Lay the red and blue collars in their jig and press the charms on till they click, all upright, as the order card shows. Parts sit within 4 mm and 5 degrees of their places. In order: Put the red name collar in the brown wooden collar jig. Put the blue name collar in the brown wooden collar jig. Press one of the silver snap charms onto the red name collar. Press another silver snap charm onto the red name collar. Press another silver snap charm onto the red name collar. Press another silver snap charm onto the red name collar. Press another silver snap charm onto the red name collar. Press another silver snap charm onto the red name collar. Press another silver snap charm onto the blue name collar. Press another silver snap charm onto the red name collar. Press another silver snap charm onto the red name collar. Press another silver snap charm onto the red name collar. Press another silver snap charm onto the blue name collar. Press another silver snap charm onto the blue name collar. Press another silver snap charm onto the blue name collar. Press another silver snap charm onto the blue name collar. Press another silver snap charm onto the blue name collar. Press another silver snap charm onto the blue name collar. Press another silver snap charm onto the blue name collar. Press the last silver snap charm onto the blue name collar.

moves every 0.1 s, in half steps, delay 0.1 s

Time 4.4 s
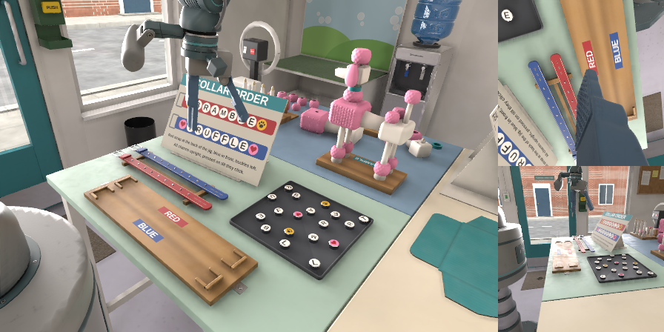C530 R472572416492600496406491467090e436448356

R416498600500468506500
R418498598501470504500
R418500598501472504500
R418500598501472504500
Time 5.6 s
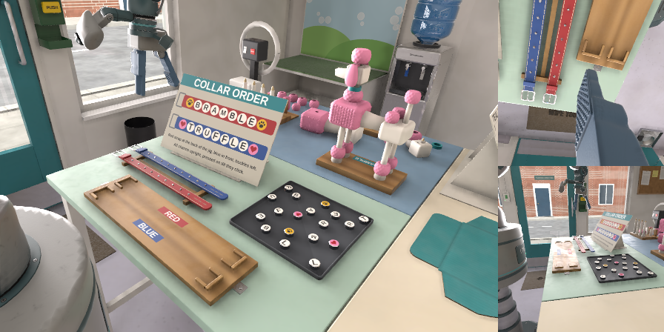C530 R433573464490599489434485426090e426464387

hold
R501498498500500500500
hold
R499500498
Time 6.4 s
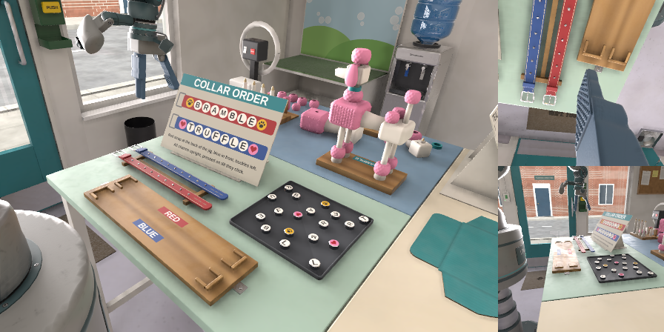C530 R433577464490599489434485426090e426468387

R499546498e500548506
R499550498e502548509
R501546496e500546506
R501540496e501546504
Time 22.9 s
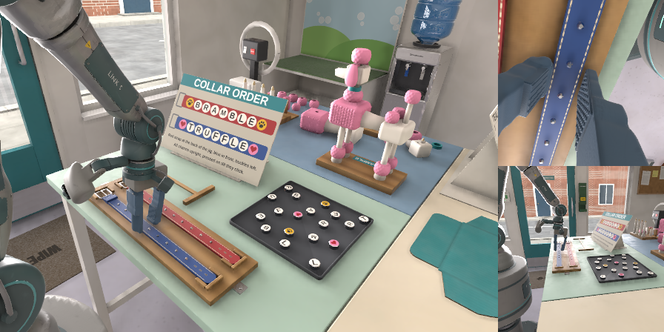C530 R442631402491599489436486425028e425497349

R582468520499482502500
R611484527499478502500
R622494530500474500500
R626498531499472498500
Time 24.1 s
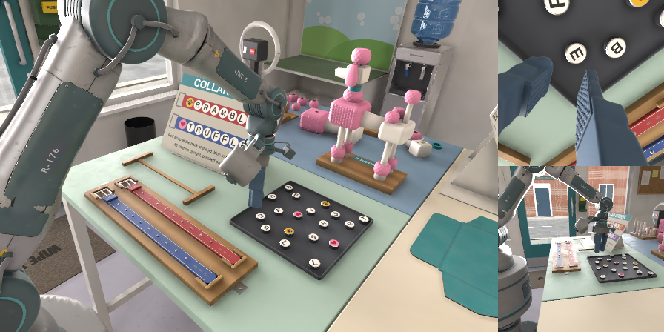C530 R516627422497599484493484402028e460517371

R626498533499468496500
R625498535501470496500
R623500535501470496500
R619502534501472496500
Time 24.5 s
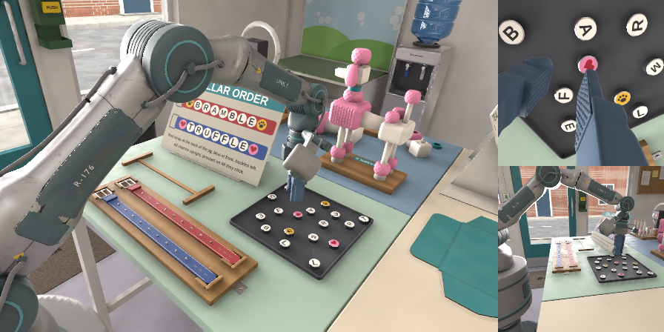C530 R543627429501599483515483403028e475534378

R608508531501476496500
R570524518501480498500
R528538510501486498500
R503524503501492496500
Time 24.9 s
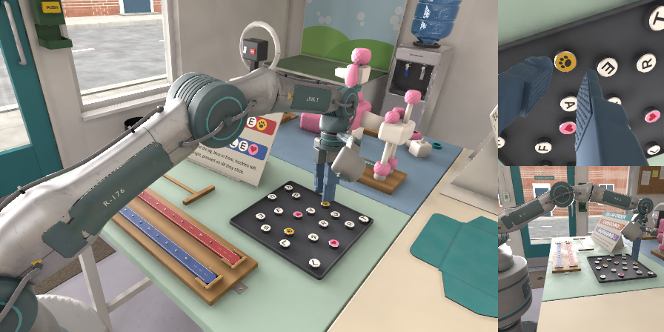C530 R559632433503599484529483406028e485551382

R498508501
hold
hold
R498498499
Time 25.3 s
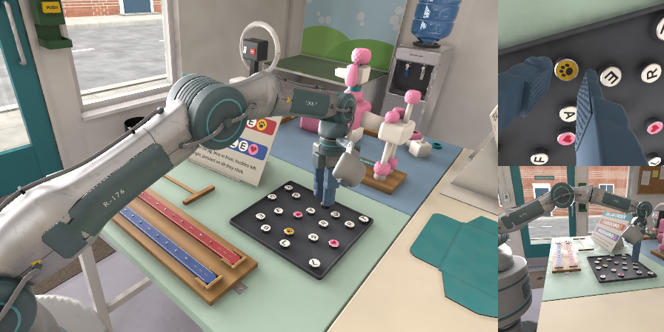C530 R559633433505599484530483406028e485550382

hold
R496496499
hold
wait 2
R494506498500508500500
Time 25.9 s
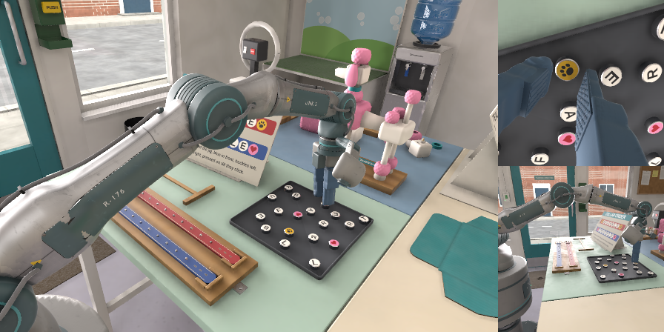C530 R559633433505599484530483406028e484550382

R492514498500516500500
R492520498500514500500
R497518497
R499512498
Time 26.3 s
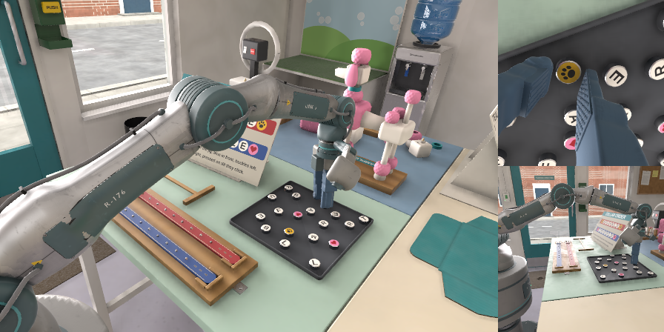C530 R558637433503599484522483404028e485551383

R499504498500500500487
hold
hold
hold
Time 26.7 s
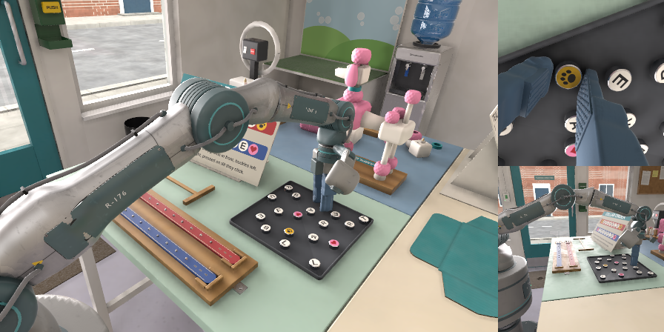C530 R558638433503599483522483404023e485552383

R498494499
R496476499
R492456498500502500500
R473436499500508500490
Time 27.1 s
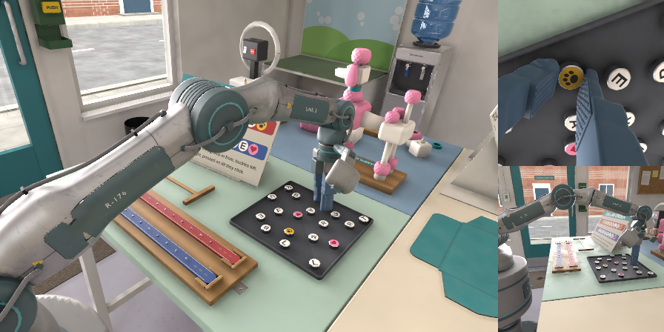C530 R558635433503599484522483404023e484550382

R446432500500516500500
R410452503500520500500
R384482502500520500500
R371498503499522502500
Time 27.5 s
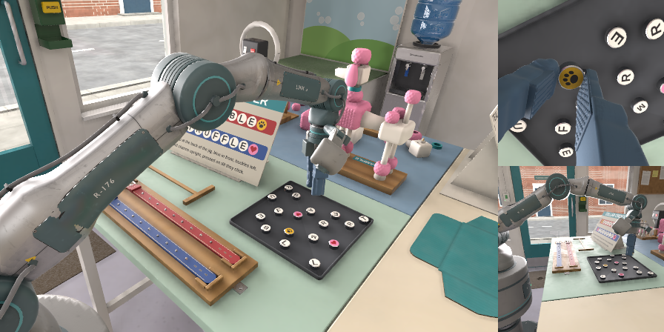C530 R544625433502599484511484402022e474534380

R371498503499524502500
R371496503499526502500
R370498505499528502500
R370498505499528502500
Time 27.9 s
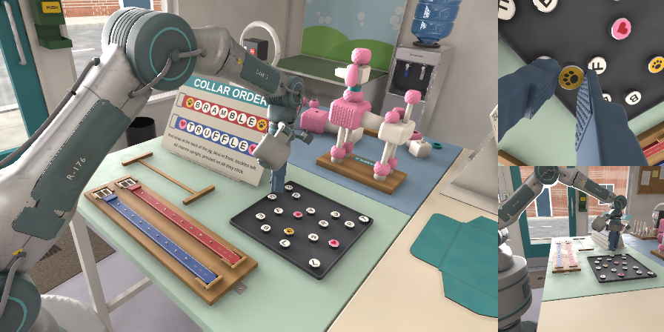C530 R517625434500599483493483402022e459521377

R371498503499528504500
R371496503501528504500
R371498503501530502500
R371498503501528502500
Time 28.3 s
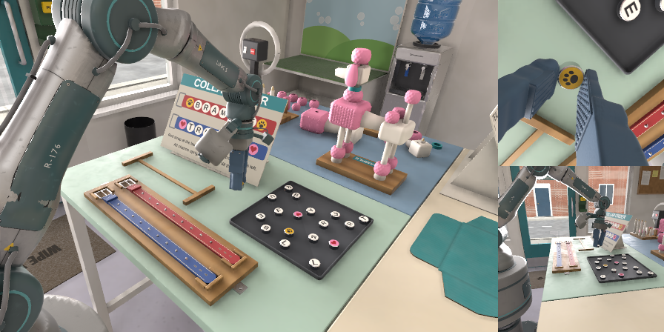C530 R490625435496599484473483405022e447513375

R371498503501528502500
R371496503499528504500
R370498505499526504500
R370498505501524502500
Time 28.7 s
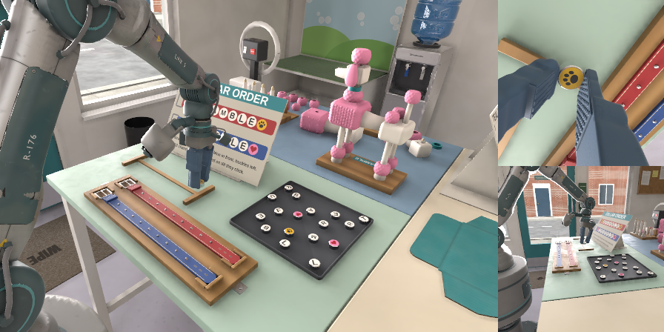C530 R463625436493599485454483413022e435508372

R373498504501524502500
R377498503501522504500
R389504504501520504500
R425516503501516502500
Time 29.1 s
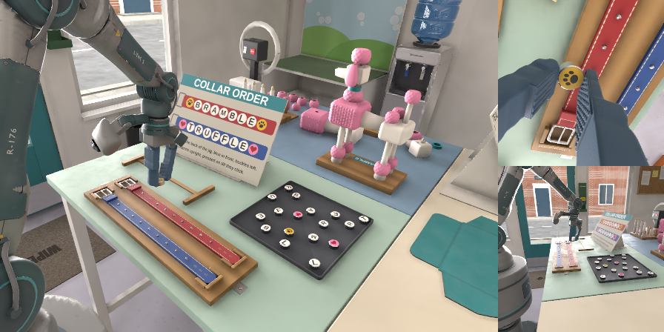C530 R437625437490599487440484422022e425505370

R465528501499510502500
R489522501
R498508499501502502500
R501498498
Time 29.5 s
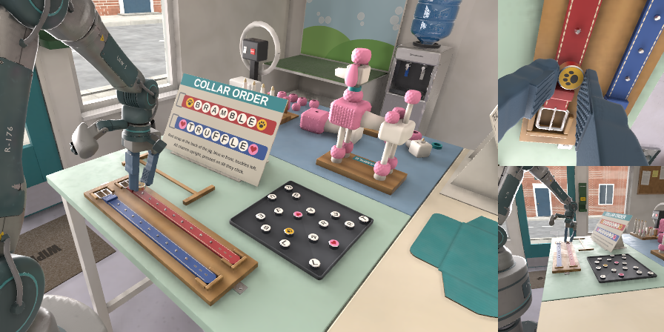C530 R430630437489598487435483426022e424506372

hold
hold
hold
hold
R503498497
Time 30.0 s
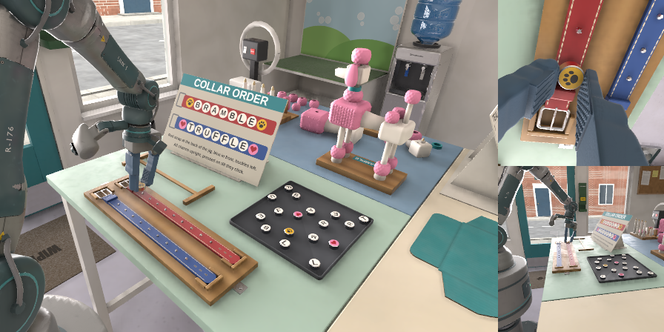C530 R430630437488599488435483426022e424506372

hold
hold
hold
R501506496498500501500
R502514494495502503500
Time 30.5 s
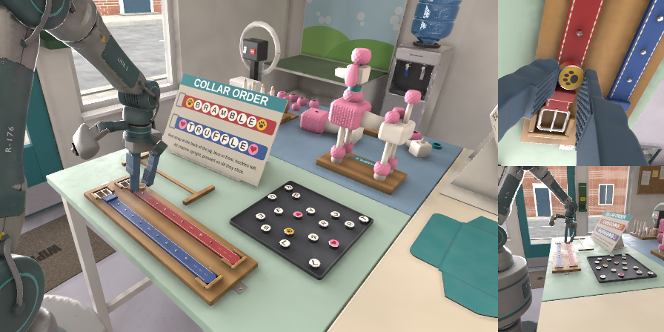C530 R430630437488599487435483426022e424506373

R503516495495502503500
R501514496
R499514498
R499516498
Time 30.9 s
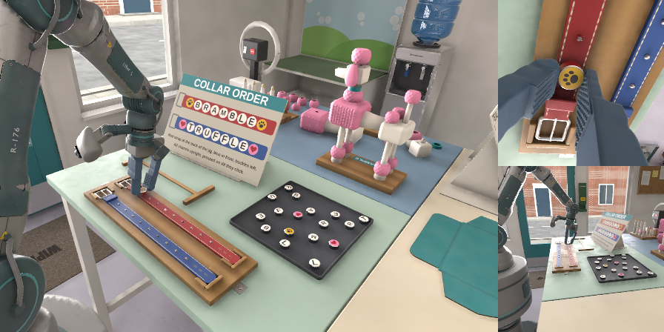C530 R431633437487598485435480427022e425508375

hold
hold
R501508496
R499500496
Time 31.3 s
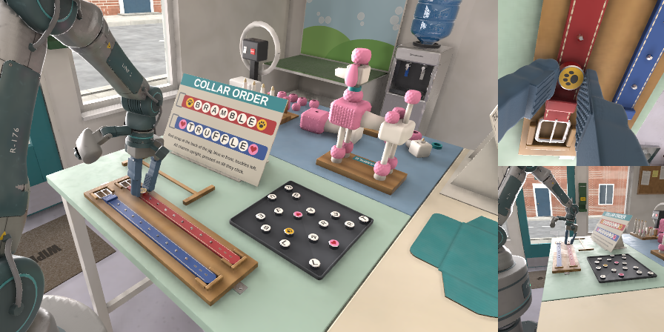C530 R431634437487598485435480427022e425508375

R499496496
R499492496
hold
hold
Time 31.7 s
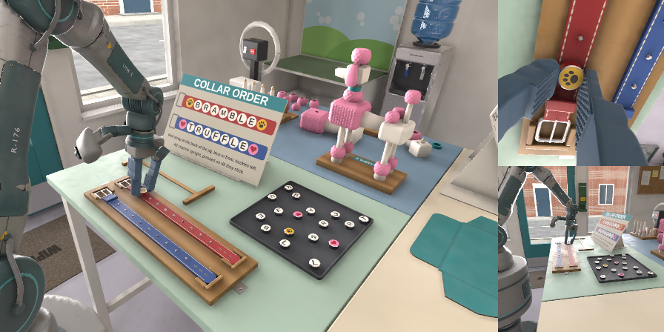C530 R430633437487598485435480427022e425508375

hold
R501498498501500498500
R501500498501500498510
R501500498501500498506
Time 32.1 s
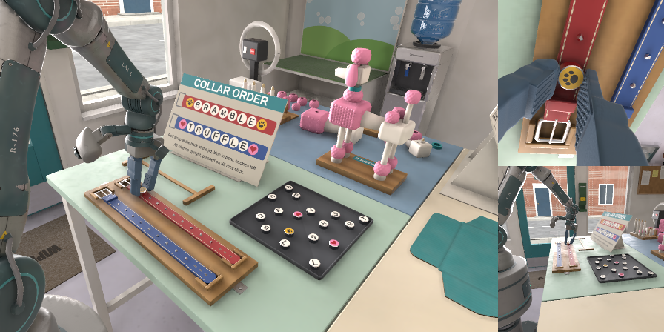C530 R430633437487598485435480427022e425508375

hold
hold
hold
hold
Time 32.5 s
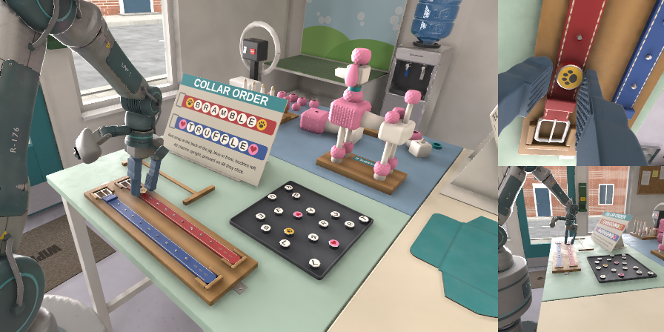C530 R430634437488598485435481427028e425508375

R501494496
R499476496502500501500
R505456495
R544454499502498501500
R588468503
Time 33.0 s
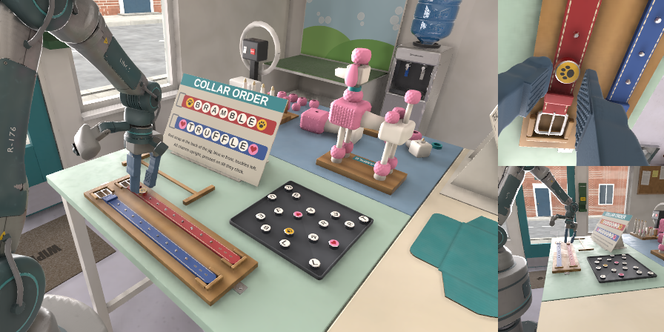C530 R432628436488598486435481427028e426506371

R621484505500496500500
R629494505500496500500
R631498506
R633498506501496498500
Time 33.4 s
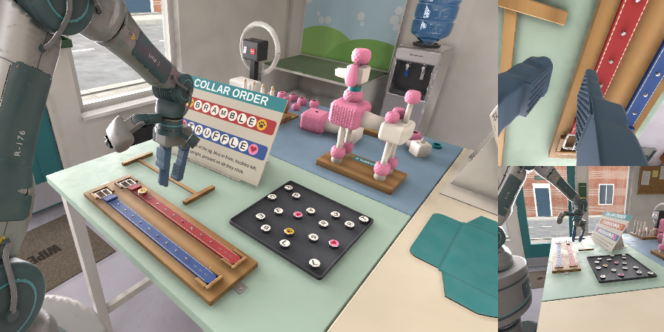C530 R456625438487598486437481425028e437509374

R635498505
R633498504501496496500
R633498506501496496500
R633498506501494496500
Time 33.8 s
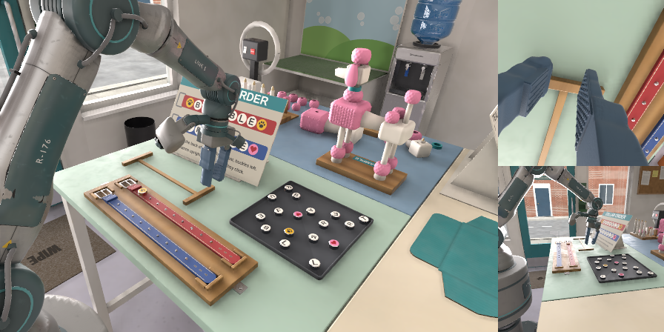C530 R484625439488598486439481423028e450516377

R635500507
R635500507501496496500
R633498506501496496500
R630500508501496498500
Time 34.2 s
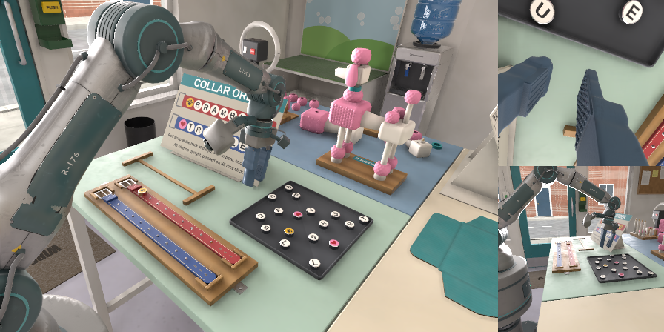C530 R513625441489598486441482421028e465529382

R625508506501496498500
R608520506501496496500
R565534503
R524542502501498498500
